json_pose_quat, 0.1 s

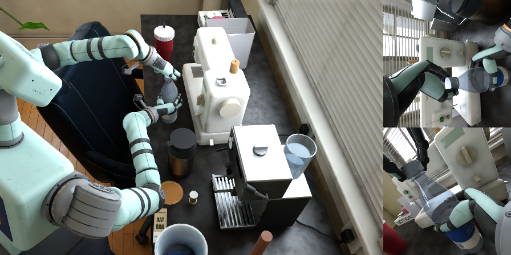R 649 15 115, 83 52 -19, 53 -85 0, 54, tips 10 7 105, 19 74 108, 5 71 106. L 639 14 223, 53 14 -84, -24 97 0, 25, tips 15 -21 104, 17 -60 106, 3 -57 105. Camera -101 -584 1082, 54 35 -77, 62 -78 8
{"right": {"position": [0.649, 0.015, 0.115], "rotation": [0.177, -0.740, -0.212, -0.613], "gripper": 0.054, "thumb": [0.010, 0.007, 0.105], "index": [0.019, 0.074, 0.108], "middle": [0.005, 0.071, 0.106]}, "left": {"position": [0.639, 0.014, 0.223], "rotation": [0.281, -0.116, 0.952, 0.037], "gripper": 0.025, "thumb": [0.015, -0.021, 0.104], "index": [0.017, -0.060, 0.106], "middle": [0.003, -0.057, 0.105]}}

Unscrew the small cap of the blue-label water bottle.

{"right": {"position": [0.651, 0.014, 0.112], "rotation": [0.175, -0.741, -0.212, -0.612], "gripper": 0.039, "thumb": [0.013, 0.043, 0.099], "index": [0.016, 0.054, 0.108], "middle": [0.005, 0.063, 0.105]}, "left": {"position": [0.638, 0.012, 0.223], "rotation": [0.210, -0.166, 0.963, 0.035], "gripper": 0.010, "thumb": [0.019, -0.048, 0.094], "index": [0.017, -0.039, 0.099], "middle": [0.004, -0.048, 0.102]}}
